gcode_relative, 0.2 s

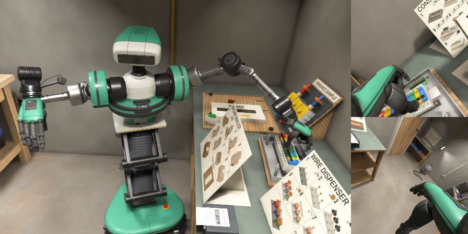R 430 -407 310, 0 0 -100, 100 0 0, 96, tips 15 -12 123, 21 106 124, 4 106 125, -13 107 122, -28 104 102. L 563 603 166, 1 1 -100, -43 -90 -2, 38, tips 15 -10 124, 16 -83 126, 7 -44 74, -10 -41 66, -21 -39 59. Base. Camera 1283 -192 826, -83 26 -49, 29 96 3

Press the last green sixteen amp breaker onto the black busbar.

T1 G91 G1 X0.1 Y-0.1 Z-1.3
T2 G91 G1 X-0.6 Y0.6 Z4.9 A0.0 B0.0 C0.0 S37.9
